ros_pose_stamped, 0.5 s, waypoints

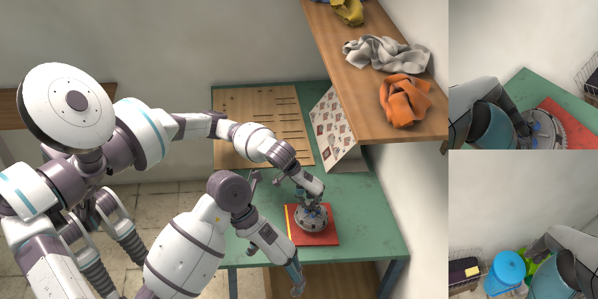R 686 100 459, 0 1 -100, 100 0 0, 119, tips 21 -14 152, 30 130 154, 6 130 155. L 526 554 127, 0 0 -100, -88 -47 0, 0, tips 22 -45 153, 25 -70 155, 9 -55 87. Base. Camera 959 -336 1351, -50 52 -69, 75 66 -4
right_pose: {position: {x: 0.6863, y: 0.0999, z: 0.4585}, orientation: {x: -0.706, y: -0.708, z: -0.002, w: 0.002}}
right_gripper: {position: 0.1190}
right_thumb: {thumb_x: 0.0213, thumb_y: -0.0136, thumb_z: 0.1519}
right_index: {index_x: 0.0299, index_y: 0.1296, index_z: 0.1536}
right_middle: {middle_x: 0.0058, middle_y: 0.1303, middle_z: 0.1545}
left_pose: {position: {x: 0.5259, y: 0.5540, z: 0.1272}, orientation: {x: -0.857, y: 0.515, z: 0.000, w: 0.001}}
left_gripper: {position: 0.0000}
left_thumb: {thumb_x: 0.0216, thumb_y: -0.0447, thumb_z: 0.1528}
left_index: {index_x: 0.0245, index_y: -0.0701, index_z: 0.1554}
left_middle: {middle_x: 0.0087, middle_y: -0.0549, middle_z: 0.0874}
base: {forward: 0.0000, left: 0.0000, turn_left: 0.000}

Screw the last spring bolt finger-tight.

right_pose: {position: {x: 0.6864, y: 0.1001, z: 0.4586}, orientation: {x: -0.707, y: -0.707, z: 0.000, w: 0.000}}
right_thumb: {thumb_x: 0.0213, thumb_y: -0.0135, thumb_z: 0.1519}
left_pose: {position: {x: 0.5258, y: 0.5541, z: 0.1260}, orientation: {x: -0.857, y: 0.515, z: 0.000, w: 0.000}}
left_thumb: {thumb_x: 0.0190, thumb_y: -0.0585, thumb_z: 0.1500}
left_index: {index_x: 0.0295, index_y: -0.0576, index_z: 0.1513}
left_middle: {middle_x: 0.0087, middle_y: -0.0549, middle_z: 0.0875}
base: {forward: 0.0001, left: -0.0001, turn_left: -0.001}
